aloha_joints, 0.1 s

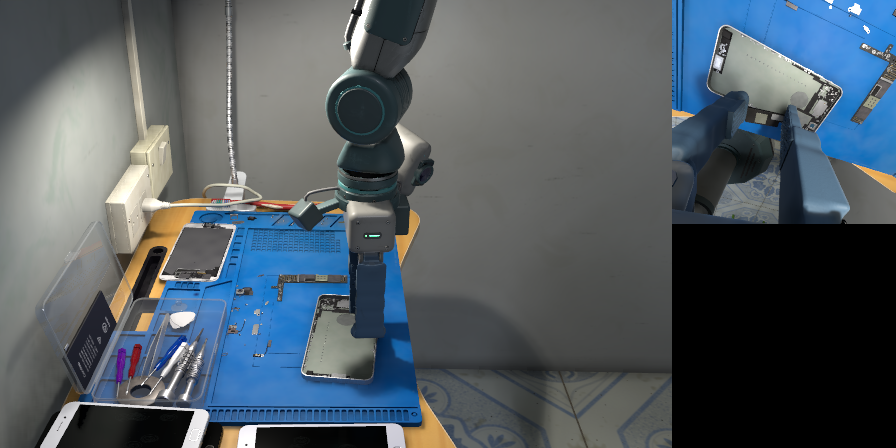R joints -76 64 100 2 16 159, 155 509 35, -1 0 -100, 100 9 -1, 42. Torso joints 88. Camera -560 527 527, 88 2 -47, 2 -100 1
[-1.325, 1.121, 1.747, 0.038, 0.272, 2.771, 0.47, 0.088]

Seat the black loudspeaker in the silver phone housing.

[-1.350, 1.120, 1.753, 0.105, 0.270, 2.880, 0.45, 0.088]
